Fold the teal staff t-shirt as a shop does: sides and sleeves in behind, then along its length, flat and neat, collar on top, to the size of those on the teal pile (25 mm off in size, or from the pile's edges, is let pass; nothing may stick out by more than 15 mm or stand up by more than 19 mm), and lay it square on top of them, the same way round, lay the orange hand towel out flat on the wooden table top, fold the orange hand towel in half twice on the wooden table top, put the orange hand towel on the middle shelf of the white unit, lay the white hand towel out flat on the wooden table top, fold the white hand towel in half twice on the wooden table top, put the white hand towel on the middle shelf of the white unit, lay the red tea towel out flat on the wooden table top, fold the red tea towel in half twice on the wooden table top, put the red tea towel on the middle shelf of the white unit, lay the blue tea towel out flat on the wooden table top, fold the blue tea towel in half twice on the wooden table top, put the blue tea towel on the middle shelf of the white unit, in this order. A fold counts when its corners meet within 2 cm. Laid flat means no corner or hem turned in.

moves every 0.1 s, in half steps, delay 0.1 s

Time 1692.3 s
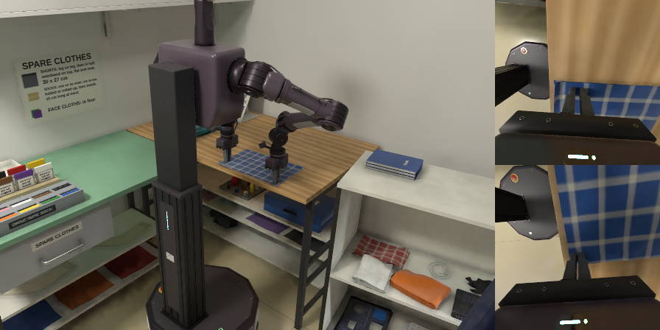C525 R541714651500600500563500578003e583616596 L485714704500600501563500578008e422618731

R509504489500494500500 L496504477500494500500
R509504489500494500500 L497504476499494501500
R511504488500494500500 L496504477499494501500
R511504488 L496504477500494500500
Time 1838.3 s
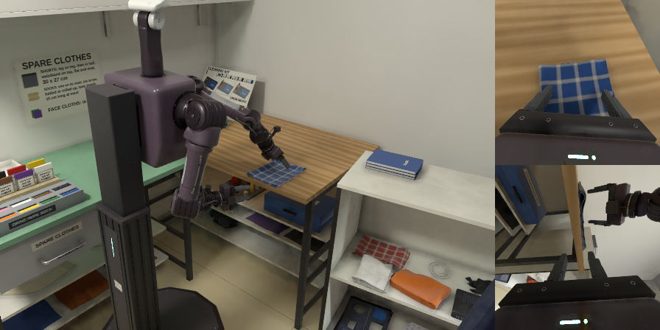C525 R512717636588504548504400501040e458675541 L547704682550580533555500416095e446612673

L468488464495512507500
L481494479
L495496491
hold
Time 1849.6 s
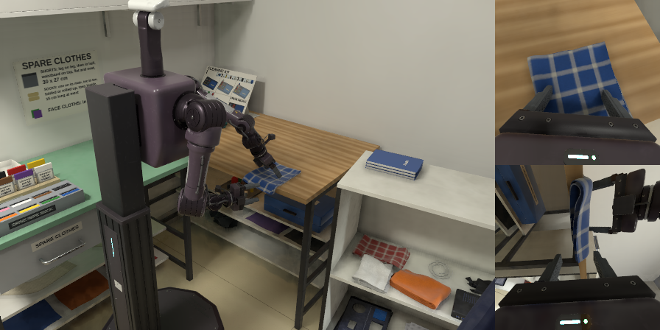C525 R523719640588504548503400502062e463676544 L540712675549583527548500412096e444616675

R514492501 L495500494
R515492502500500500504 L496500496
R512494505
R512494508 L497500497
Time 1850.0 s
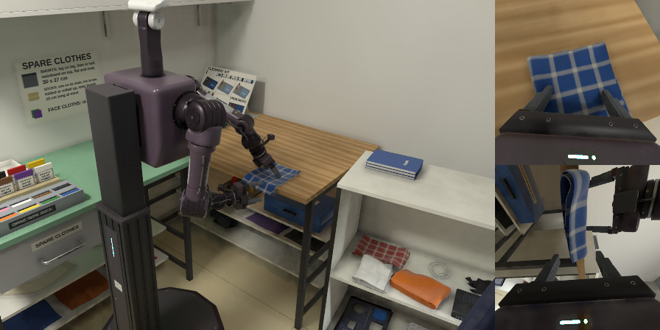C525 R526718641588504548503400502070e465677544 L540712674549583527548500412096e443616675

R513496512
R513496515
R513496518
R517498519
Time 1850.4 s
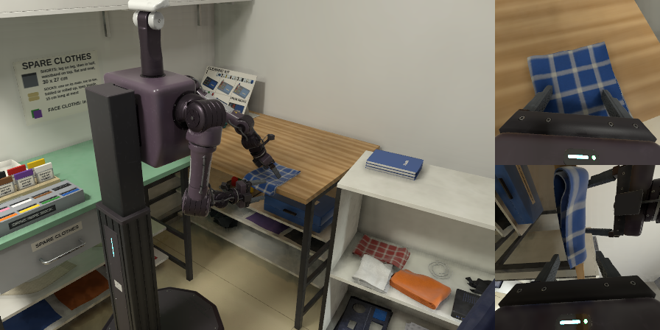C525 R530717645588504548503400502070e467677547 L540712674549583527548500412095e443616675

R521498524
R521498524
R519496521
R513498515
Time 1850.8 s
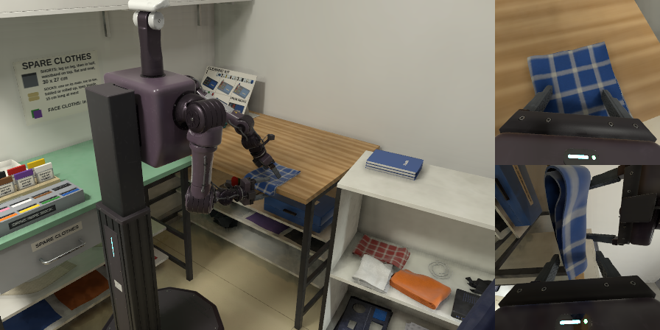C525 R535717650588504548503400502070e469677552 L540712674549583527548500412096e443616675

R507498507
hold
hold
R499496499
R499494499500500500497
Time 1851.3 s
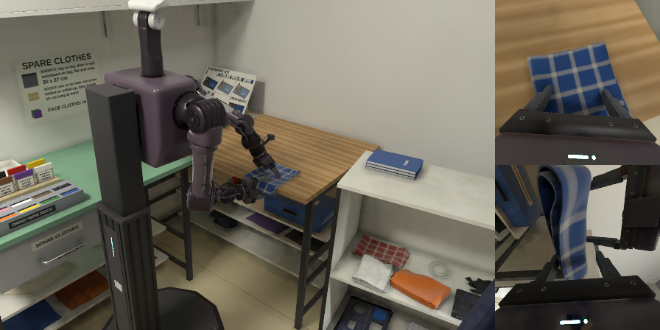C525 R535717650588504548503400502070e469677553 L540712674549583527548500412096e443616675

R499490499
R499488499
R497488497
R496490496
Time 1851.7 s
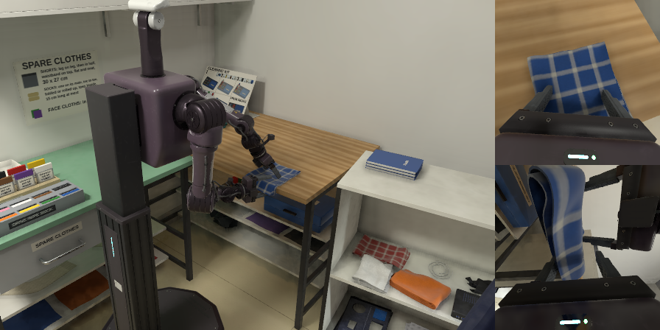C525 R535715650588504548503400502067e470677551 L540712674549583527548500412096e443616675

R495494494501500499495
R493496493501500499493
R492498491
R491500490
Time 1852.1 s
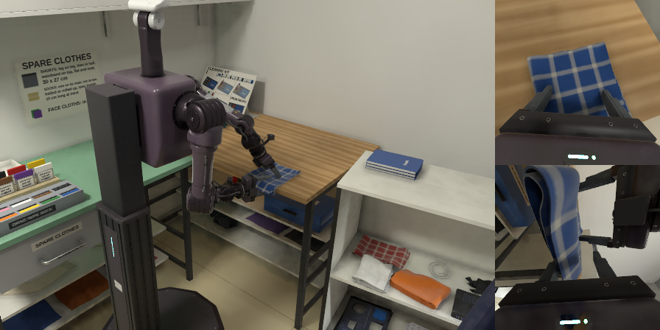C525 R534714649588503548503400501060e469677550 L540712674549583527548500412096e443616675

R489500491
R491502492500500500495
R492502491
R494500490500500500496
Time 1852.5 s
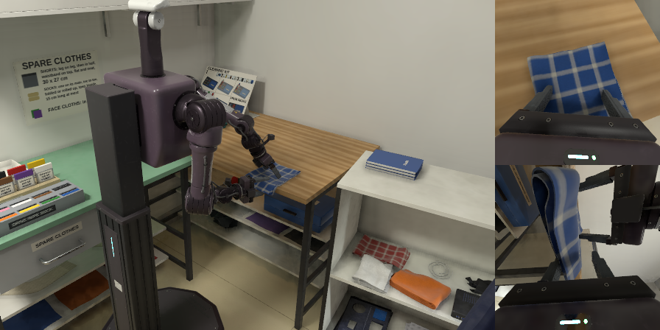C525 R532715647588503548503400501055e468677548 L540712674549583527548500412096e443616675

R492498491
R492496491500500500496
R492494491
R492494491500500500496
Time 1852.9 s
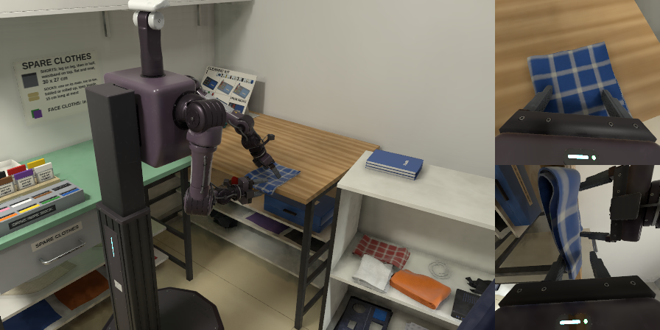C525 R531714645588503548503400502047e467677546 L540712674549583527548500412096e443616675

R492492491
R493492493500500500496
R493492493
R493492493500500500494
